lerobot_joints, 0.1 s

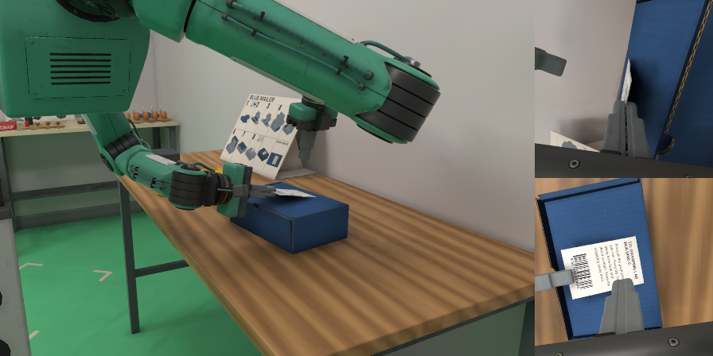R joints 61 26 -72 100 72 -85 -25, 548 -25 184, -2 26 -97, 100 4 -1, 0. L joints 25 17 -88 107 -53 -92 -1, 458 -14 106, 98 5 -20, -20 0 -98, 0. Torso joints 756. Base. Camera -101 -846 392, 54 81 -25, 83 -55 0
{"right_j1.pos": 60.7, "right_j2.pos": 26.4, "right_j3.pos": -71.5, "right_j4.pos": 100.2, "right_j5.pos": 71.6, "right_j6.pos": -85.0, "right_j7.pos": -24.6, "right_grip.pos": 0, "left_j1.pos": 24.7, "left_j2.pos": 16.8, "left_j3.pos": -88.3, "left_j4.pos": 106.8, "left_j5.pos": -53.4, "left_j6.pos": -91.5, "left_j7.pos": -0.7, "left_grip.pos": 0, "t1.pos": 755.7, "forward.pos": 0.0, "left.pos": 0.0, "turn_left.pos": 0.0}

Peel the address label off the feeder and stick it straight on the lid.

{"right_j1.pos": 60.7, "right_j2.pos": 26.4, "right_j3.pos": -71.5, "right_j4.pos": 100.2, "right_j5.pos": 71.6, "right_j6.pos": -85.0, "right_j7.pos": -24.7, "right_grip.pos": 0, "left_j1.pos": 24.4, "left_j2.pos": 17.0, "left_j3.pos": -88.5, "left_j4.pos": 106.2, "left_j5.pos": -53.6, "left_j6.pos": -90.9, "left_j7.pos": 0.0, "left_grip.pos": 0, "t1.pos": 755.8, "forward.pos": 0.2, "left.pos": 0.0, "turn_left.pos": 0.0}
